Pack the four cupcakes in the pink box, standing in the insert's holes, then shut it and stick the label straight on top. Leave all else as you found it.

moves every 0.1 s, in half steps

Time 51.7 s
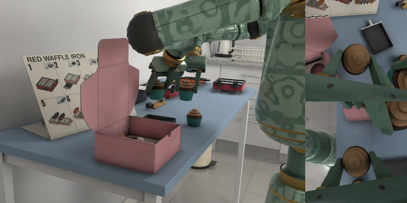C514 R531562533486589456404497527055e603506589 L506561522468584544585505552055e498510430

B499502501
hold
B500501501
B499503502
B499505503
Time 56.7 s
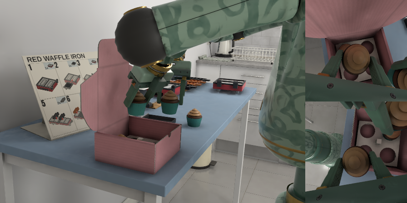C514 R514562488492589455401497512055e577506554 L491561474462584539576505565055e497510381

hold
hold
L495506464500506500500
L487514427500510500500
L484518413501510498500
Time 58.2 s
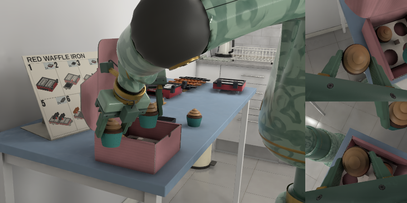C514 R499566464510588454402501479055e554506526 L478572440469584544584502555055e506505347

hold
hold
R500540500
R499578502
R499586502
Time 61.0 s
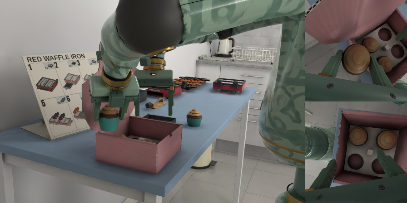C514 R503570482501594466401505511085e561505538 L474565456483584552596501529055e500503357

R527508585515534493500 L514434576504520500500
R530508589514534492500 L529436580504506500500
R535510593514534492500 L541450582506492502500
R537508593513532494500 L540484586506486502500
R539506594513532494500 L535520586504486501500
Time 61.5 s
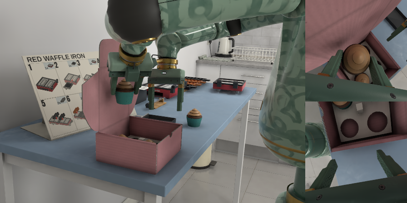C514 R513572507497597478410507543085e573502553 L483555478482581556595500530055e495500373

R541504595514534492500 L523552580502490501500
R545502596514534492500 L513568567502494501500
R549498596514534492500 L507548539
R552496595513534494500
R557494592513536494500
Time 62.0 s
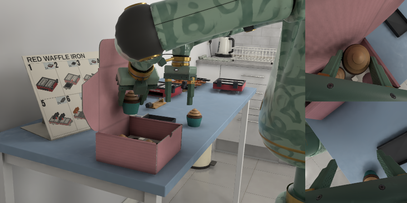C514 R527572533498599490430506571085e590498564 L486565490480581555594501533055e497508388

R557496592514536492500
R554498587512534492500
R554502583511534494500 L500500500
R546508569511534494500
R538514553512532492500
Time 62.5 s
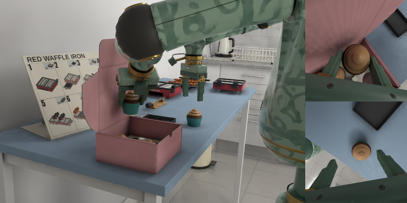C514 R541573554503600500457501590085e605495570 L486565490480581555594501533055e497508388

R523510530508520495500
R507504509
hold
hold
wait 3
L499498497
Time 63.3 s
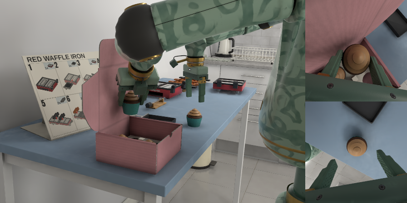C514 R543574557505600502463500593085e607495570 L486565490480581555594501533055e497508388

hold
hold
hold
R503536503500500500484 L517536513
R504570506 L527574523501498498500
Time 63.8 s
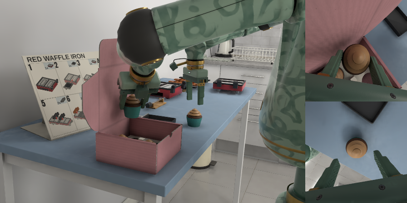C514 R543580557505600502463500593069e606497570 L488571491480581555594500533055e497510389

R505574504 L521592519
R504560501 L509588505500500500500
R503548499 L503578497
R503534499500500500490 L501562496
R503518499 L501546498
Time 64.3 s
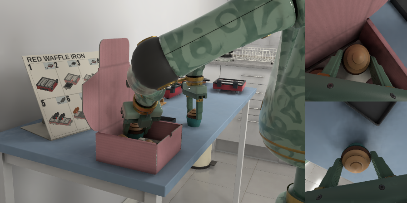C514 R544593558505600502463500593060e604504567 L490591493480581556594500534055e503522394

L502534501
L500518500
hold
hold
R500500500500500500496
hold
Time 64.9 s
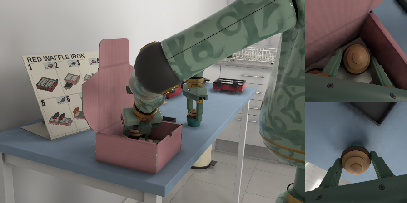C514 R544594558505600502463500593059e604505567 L490594493480581556594500534055e505524395

L501500498498500499514
hold
L500500500
hold
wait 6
R494460489 L500454500
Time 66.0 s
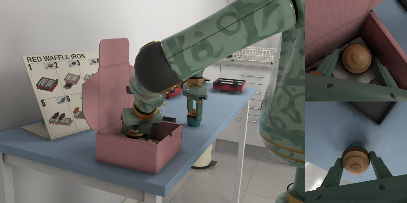C514 R544594558505600502463500593056e604505567 L490594493480581555594500534069e504524395

R485426473 L500410500
R469436445500502500500 L501394496
R458466420501504498500 L506400485499502502500
R451480409 L515426456499506502500
R452482407 L523454423497510501500
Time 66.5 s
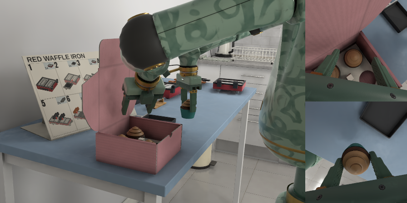C514 R534581542505600502464500593056e594501565 L491571489480581555595501532069e498512387

R455478406 L531474403496512500500
R459472407499502502500 L532486399497510501500
R461468406 L532490399500512500500
R463466407 L533488401500514500500
R465466407 L533482401500518500500
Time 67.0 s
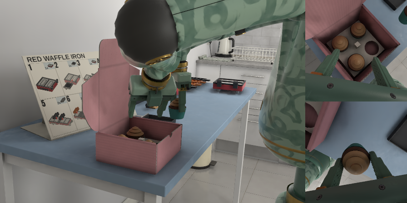C514 R522574517505600502465500594056e577501555 L499566462485582556598502522069e500506360

R467466406 L531478409503518499500
R468468404 L520484443503512499500
R468472404499502502500
R469486407 L503500499500502500500
R472498410
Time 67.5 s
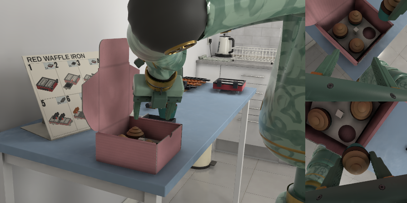C514 R512567491505600502466500594056e560500539 L503563449491581558599502513069e505501347

R484500442500500500500
R495498479
hold
hold
hold
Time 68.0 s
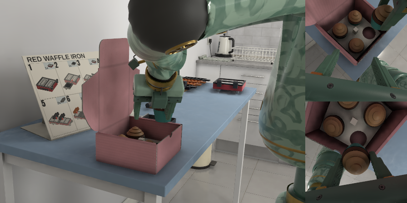C514 R510567483505600502466500594056e556500533 L503563449491581558599502513069e505501346

hold
hold
R502500501 L500500500
hold
L501500498
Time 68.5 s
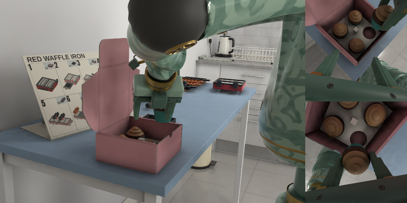C514 R510567483505600502466500594056e556501533 L503563449491581558599502513069e505501346

hold
hold
Re496488499
Re489462496
Re484438492
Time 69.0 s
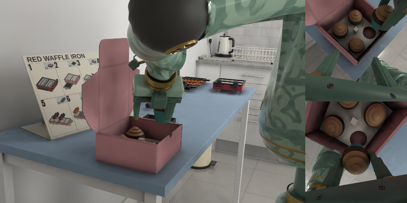C514 R510567483505600502466500594056e555497533 L503563449491581558599502513069e505501346

R502498501e483428487
Re484430481
R501498503e485430473
R501498503e487432467
R502498501501500498500e489430457
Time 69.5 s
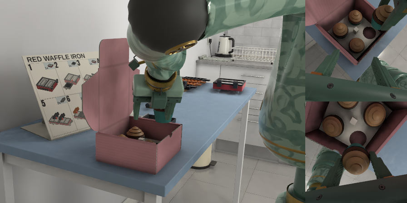C514 R510567483504600501466500594056e551478527 L502563449491581558599502513069e505501346

Re489436451 Le499500502
Re493446452
R501498503 Le502506501
Re498490489
L502500501
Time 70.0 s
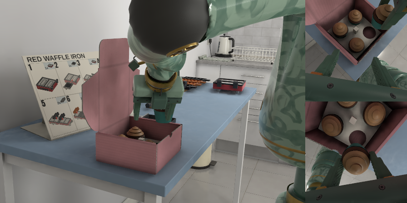C514 R510567483505600502466500594056e549467518 L503563449491581558599502513069e505502346

hold
hold
hold
R494536504e495542509 Le500502500
R488574508501500503500e493584519
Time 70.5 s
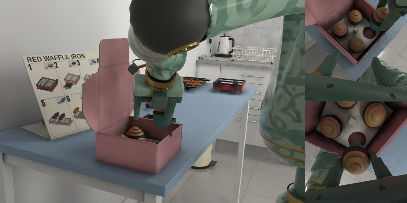C514 R509573484505600502466500594056e549470519 L503563449491581558599502513069e505502346

R492584505e497592518
R497576501e500586511
R501562498e504568506
R503552499e501552496
R500540500
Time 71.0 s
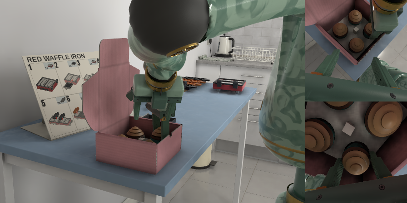C514 R508591485505600502466499594056e549491521 L503563449491581558599502513069e505502346

R501528498
R503514499
R502504501500498500513
R502502501
hold
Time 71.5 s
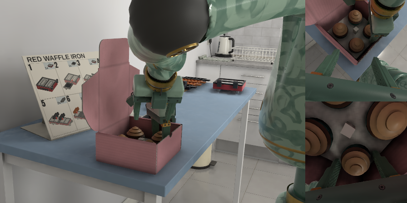C514 R508594485505600502465499594069e549494520 L503563449491581558599502513069e505502346

hold
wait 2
R500454500 L488512491513496505467
R499412502499500502467 L477526481527494508500
R500396504 L474530473532492510500
R502402511497496503500 L473530470534494513500
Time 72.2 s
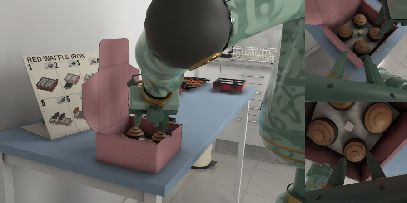C514 R508579485503600502465499594036e550483524 L499568446485570570598504518036e511505339

R505426538491488512500 L473526470534496513500
R508452563488480519500 L471522470534498511500
R514464580486476520500 L465516467532506510500
R518468586486476520500 L462506464529512509500
R520472587484478520500 L453488471523520507500e486480503
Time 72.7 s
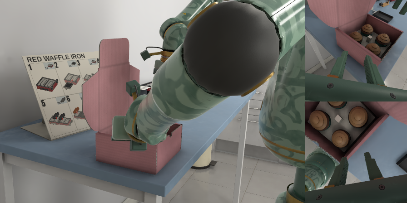C514 R511564502487599491449501586036e565472546 L489573437482544588598507517036e520510331

R522472583482476519500 L446474479516528504500e464466521
R522472577483476517500 L440460490506534500500e451458533
R518470569483478517500 L438452500499536497500
R514470559480478518500 L433448508494534498500
R507470550478476517500 L427446517492532499500
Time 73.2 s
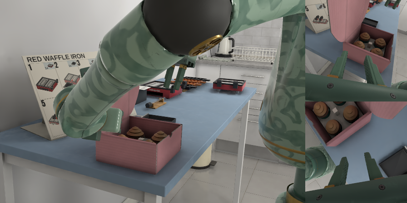C514 R517556522473592471431502572036e590474565 L472562435509539592599507487036e508500341

R501474543479476516500 L427448523490530498500
R493476536479478516500 L428454530488528498500
R484480526477480515500 L438468534489528496500
R477482521477482515500 L447478538490526494500
R466484517476484517500 L466484532493518497500
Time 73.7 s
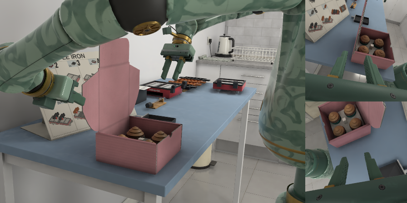C514 R515550531468580448417504556036e599483569 L454552443534547581592501461036e495497369

R455486513476486519500 L489492517496508499500
R446492507474486518500
R437500502471488519500
R435508497469490518500 L500500500
R438514493469492518500 L499500502
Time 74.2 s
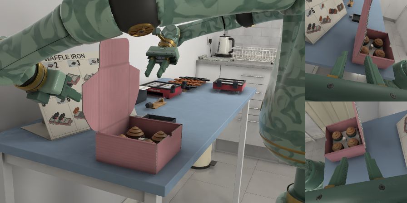C514 R499549534464558427411502545036e587496563 L452551445537549579591500458036e494497376

R456512492478496513500
R481506493
hold
hold
hold
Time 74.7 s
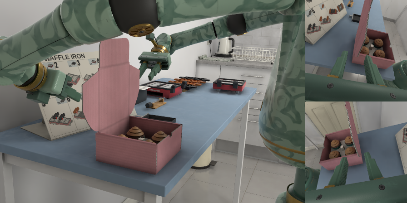C514 R494551533463548421410501543036e580502558 L452551445537548579591500458036e494497376

hold
R489514479501498503500 L518518515
R477530459500496504500 L535534533501502503500
R477532455 L533536538
R482526459 L522526538e497508518
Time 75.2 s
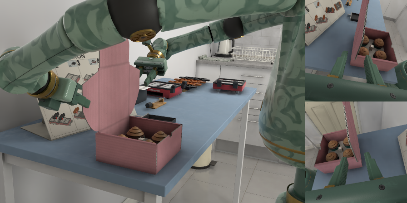C514 R490556526463548420409499541036e576505554 L457557451538548579590501457036e495500376

R489518468 L517518534
R492512476 L512512524
R496506488 L506508511
R498502495
hold
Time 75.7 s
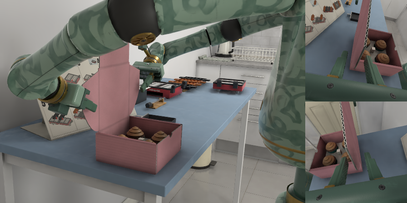C514 R487559521463548420409499541036e573507551 L460560456538548579590501457036e495501379

L502498501
R502498501500500500464 L502498501500500500464
hold
hold
hold
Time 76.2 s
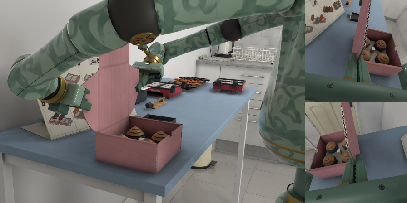C514 R487559521463548420409499541002e573507551 L460560457538548579590501457002e495501379

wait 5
L502498501
hold
hold
R508500497502516501500 L508498497500484500500
R514500492502532501500e565490555 L515498495500468500500
R520500488500538500500 L522496493502464501500
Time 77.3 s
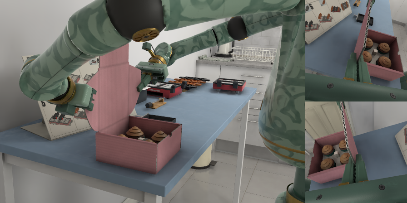C514 R489559520451548427416498555002e581506557 L462560456525549584596501471002e496499370

R518500487500538500500 L521494495502464501500
R515500489500536500500 L518494498502462501500
R516500487501536498500 L519494501503462499500
R515500484501536498500 L519496501504462500500
R513500483501536498500 L519496501504464501500
